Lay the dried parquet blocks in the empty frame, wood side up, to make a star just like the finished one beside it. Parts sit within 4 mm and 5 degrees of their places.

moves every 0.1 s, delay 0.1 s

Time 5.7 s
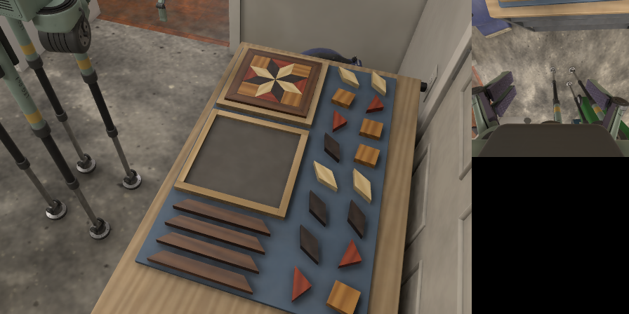C552 R454666514500600500464500407120e392634573

hold
Re505506502
Re513516504
Re518522505
Re514518504
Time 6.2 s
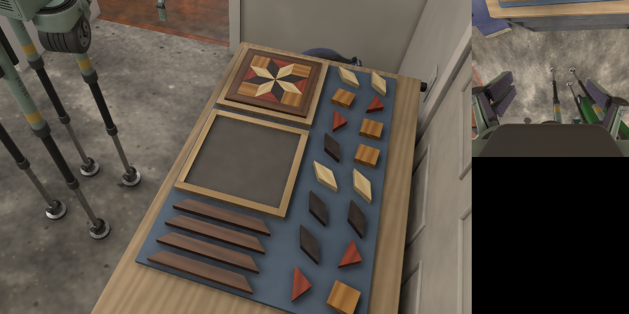C552 R454666514500600500464500407120e395637574

hold
hold
B501500500
B507501501
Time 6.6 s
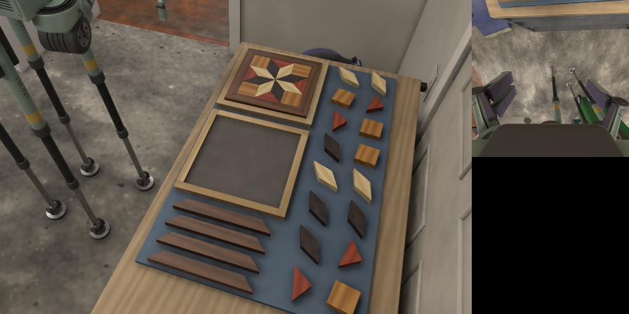C552 R454666514500600500464500407120e398642575

B518504502
B531506503
B543508504
B553510506
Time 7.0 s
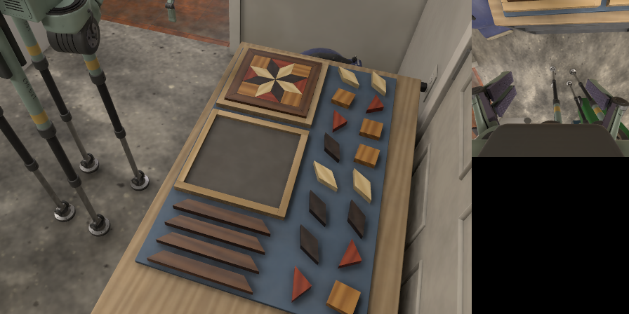C552 R462666513500600500465500406120e404642574

B559512507
B563513507
B565513507
B565513507
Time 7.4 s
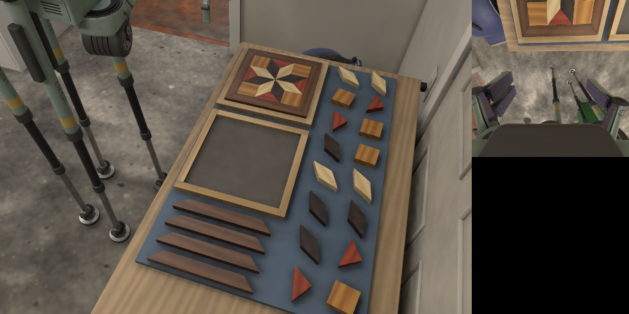C552 R488666511500600500466500406120e427642572

B561512507
B555511506
B548509505
B537507504
